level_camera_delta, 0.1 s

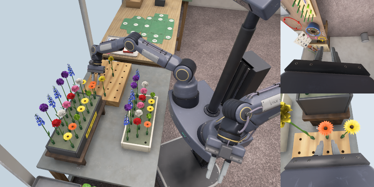R -300 1039 1007, -9 80 -59, -99 0 16, 25. L 244 679 242, -28 69 -66, 92 0 -40, 26. Base. Camera 1914, 1 75 66, 100 -1 0

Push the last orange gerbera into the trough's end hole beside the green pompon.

R499506497 L500500500 B500500500
